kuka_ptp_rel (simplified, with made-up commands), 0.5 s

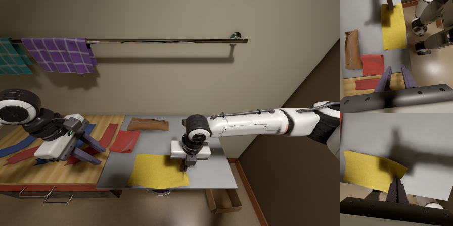R joints 83 28 -99 115 79 -77 88, 356 -56 805, -1 7 -100, 0 -100 -7, 3. L joints 65 76 -62 129 92 -84 -39, 359 264 902, 8 -21 -97, -100 -1 -8, 35. Torso joints 327. Base. Head 0 42. Camera 154 0 1302, 74 0 -67, 0 -100 0

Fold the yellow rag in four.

R: PTP_REL {A1 0.48, A2 -0.47, A3 0.57, A4 -0.09, A5 0.73, A6 -0.57, A7 0.22}
R: GRIP(5.2)
L: PTP_REL {A1 -0.06, A2 0.49, A3 0.12, A4 -0.14, A5 0.27, A6 0.09, A7 -0.58}
